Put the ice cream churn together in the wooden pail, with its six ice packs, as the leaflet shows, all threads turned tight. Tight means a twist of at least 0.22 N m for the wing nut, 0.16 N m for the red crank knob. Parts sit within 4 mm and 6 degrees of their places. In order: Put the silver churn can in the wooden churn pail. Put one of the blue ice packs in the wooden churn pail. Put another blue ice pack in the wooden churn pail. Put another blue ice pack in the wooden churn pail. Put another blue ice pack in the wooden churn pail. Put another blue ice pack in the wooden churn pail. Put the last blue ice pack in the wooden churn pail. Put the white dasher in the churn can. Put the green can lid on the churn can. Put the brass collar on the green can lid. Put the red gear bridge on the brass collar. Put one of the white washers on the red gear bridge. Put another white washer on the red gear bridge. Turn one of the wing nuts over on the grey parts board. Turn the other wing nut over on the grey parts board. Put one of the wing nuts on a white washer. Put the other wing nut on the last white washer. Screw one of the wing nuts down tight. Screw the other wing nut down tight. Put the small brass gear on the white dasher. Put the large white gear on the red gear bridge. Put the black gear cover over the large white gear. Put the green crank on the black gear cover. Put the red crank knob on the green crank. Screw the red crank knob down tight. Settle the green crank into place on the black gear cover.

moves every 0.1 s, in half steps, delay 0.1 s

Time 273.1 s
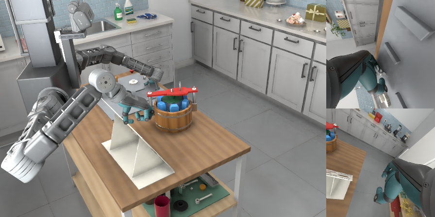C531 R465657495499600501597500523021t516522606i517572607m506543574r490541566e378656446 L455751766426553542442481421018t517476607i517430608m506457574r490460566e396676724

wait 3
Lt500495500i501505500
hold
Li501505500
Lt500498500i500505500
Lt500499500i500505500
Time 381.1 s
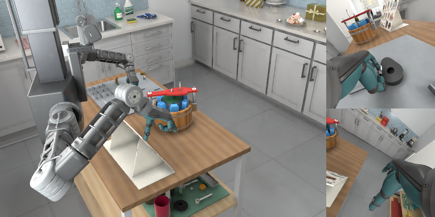C531 R484669493499600500594501535072t515488623i516605624m507544575r490540566e402665434 L427749733480596481445505583016t517475607i517432608m506456570r490459563e359672718

Lt500505500m500500504r500501503
Lt500503500
Lt500498500
Lt500496500
hold
Lt500497500
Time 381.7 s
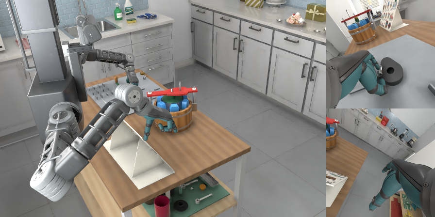C531 R484669493499600500594501535072t515488623i516605624m507544575r490540566e402665434 L427749733480596481445505583019t517477606i517430608m506456574r490460565e359672718

hold
hold
Lt500499500
hold
hold
hold
hold
Lt500501500
hold
hold
hold
hold
Lt501501500
hold
hold
hold
hold
Lt499500500
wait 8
L504484501
L511468501
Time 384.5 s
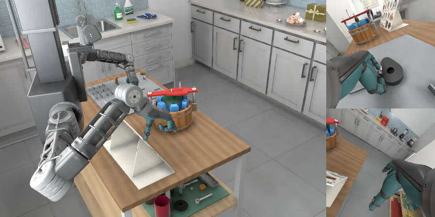C531 R484669493499600500594501535072t515488623i516605624m507544575r490540566e402665434 L427749732480596481445505583017t517476606i517430608m506456574r490460565e359672718

L513462502502498499500
L513462502506496498500
L509472502514488498500
L504486501520482496500
L500494500526478495500
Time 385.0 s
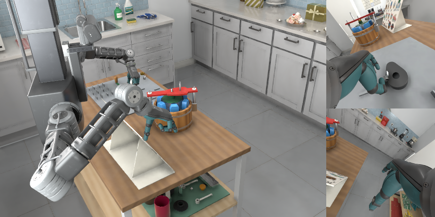C531 R484669493499600500594501535072t515488623i516605624m507544575r490540566e402665434 L430740733482598487440500580017t517476606i517430608m506456574r490460565e353667717

L500496500527476494500
L500496500527476492500
L502496501527476492500
L502496501527476494500
L502496501527476494500
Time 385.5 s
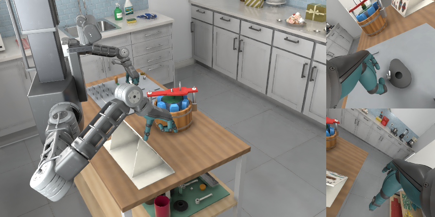C531 R484669493499600500594501535072t515488623i516605624m507544575r490540566e402665434 L430739734488599507425486565017t517476606i517430608m506456574r490460565e344658714

L501496502529476494500
L501496502529476494500
L502496499527476492500
L504496499527476492500
L502496501527476494500e501468489
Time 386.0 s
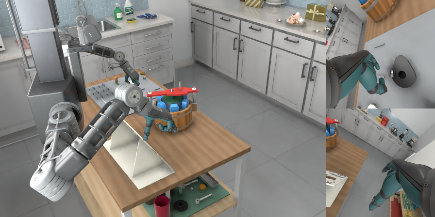C531 R484669493499600500594501535072t515488623i516605624m507544575r490540566e402665434 L431737736489594533410476538017t517476606i517430608m506456574r490460565e338646709

L502498501527476494500
L502500499527476494500
L497500497527476494500
L494500495529474494500
L494502495529474492500
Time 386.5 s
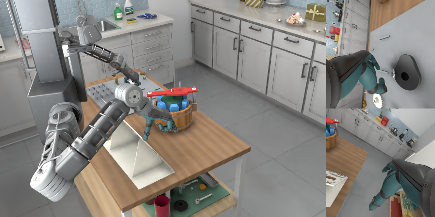C531 R484669493499600500594501535072t515488623i516605624m507544575r490540566e402666434 L431737736484583553404475510017t517476606i517430608m506456574r490460565e339644709

L495502497529476492500
L495502497529476494500
L493502496529476494500
L493502496529476494500
L494502495527476494500
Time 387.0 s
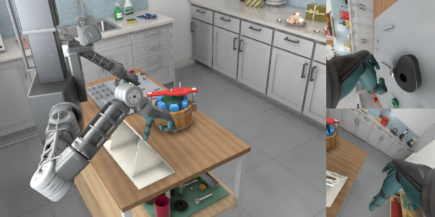C531 R484669493499600500594501535072t515488623i516605624m507544575r490540566e402666434 L429737736475568569403483482017t517476606i517430608m506456574r490460565e342652712

L494502495527474494500
L493502496530474495500
L493504496528476496500
L495510497524480495500
L496516499518486497500
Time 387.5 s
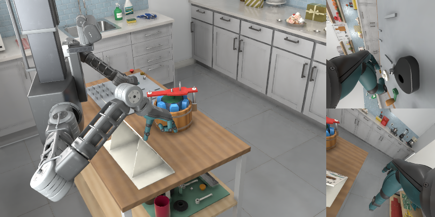C531 R484669493499600500594501535072t515488623i516605624m507544575r490540566e402666434 L427737735462551577410497457017t517476606i517430608m506456574r490460565e352664717

L498522501510492499500
L500526500
L500518500
hold
hold
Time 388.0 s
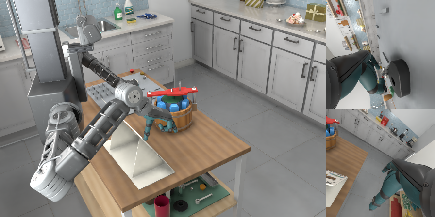C531 R484669493499600500594501535072t515488623i516605624m507544575r490540566e402666434 L426741735458546578412501452017t517476606i517430608m506456574r490460565e355669717

hold
hold
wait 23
L500506500501502498500
L499514502503506495500
L499516502503508495500
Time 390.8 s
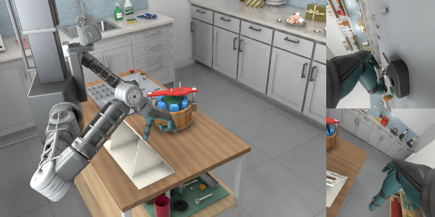C531 R484669493499600500594501535072t515488623i516605624m507544575r490540566e402666434 L426743735461546580411502454017t517476606i517430608m506456574r490460565e355669717

L499516502503506495500
L499514502501504498500
L500510500
hold
L500502500
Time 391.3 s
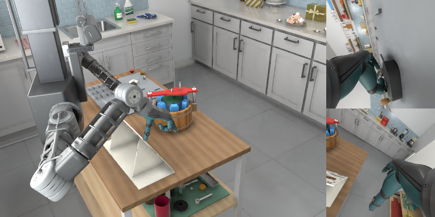C531 R484669493499600500594501535072t515488623i516605624m507544575r490540566e402666434 L426746735464546581410505457017t517476606i517430608m506456574r490460565e355670717

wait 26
Lt501495500i501505500
hold
Li501505500
Li500505500
Lt500499500i500505500
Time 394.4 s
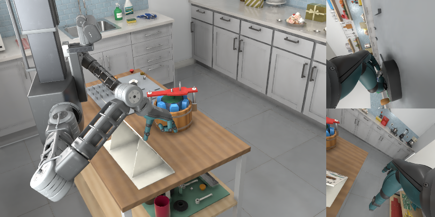C531 R484669493499600500594501535072t515488623i516605624m507544575r490540566e402666434 L426746735464546581410505457010t518471606i518436608m506456574r490460565e355670717

Lt500499500i500505500
Lt500497500i501505500
Lt500496500i501505500
Lt500499500i500501499
Lt500498499i500503498
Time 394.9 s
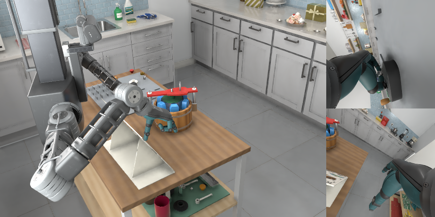C531 R484669493499600500594501535072t515488623i516605624m507544575r490540566e402666434 L426746735464546581410505457005t517469607i518441609m506456574r490460565e355670717

Lt501496497i501505496m500500497r500500497
hold
Lt500495498i501507497m500500497r500500497
Lm500500497r500500497
Lm500500497
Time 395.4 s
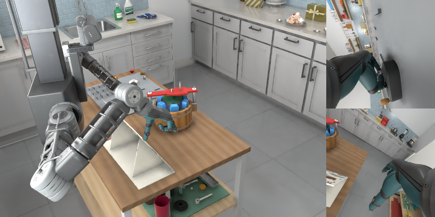C531 R484669493499600500594501535072t515488623i516605624m507544575r490540566e402666434 L426746735464546581410505457004t518467606i518441608m506456570r490460562e355670717

Lm500500497r500500497
hold
Lm500500497r500499497
L500496500
L502490501
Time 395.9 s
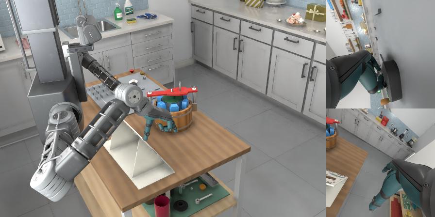C531 R484669493499600500594501535072t515488623i516605624m507544575r490540566e402666434 L426746735464546581410505457004t518467606i518441608m506456566r490459558e355670717

L505484503m500500497r500499499
L507480502
L507480502
L505484503m500499499r500499499
L504490501
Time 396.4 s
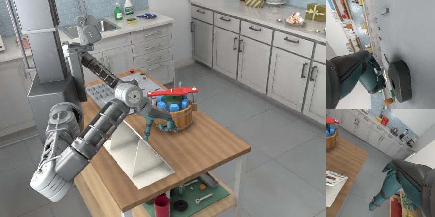C531 R484669493499600500594501535072t515488623i516605624m507544575r490540566e402666434 L428741736464546581410505457004t518467606i518441608m506456563r490458557e354668717

hold
L500498500
hold
hold
hold
hold
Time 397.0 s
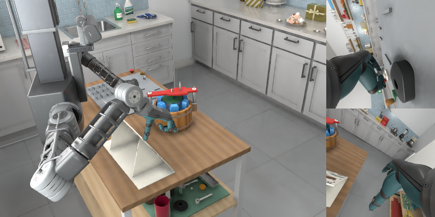C531 R484669493499600500594501535072t515488623i516605624m507544575r490540566e402666434 L428740736464546581410505457004t518467606i518441608m506455563r490457556e354667717

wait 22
L508500500493496492500
L518498497487494483500
L524498497481492476500
L526498497478490473500
L526498497475490472500
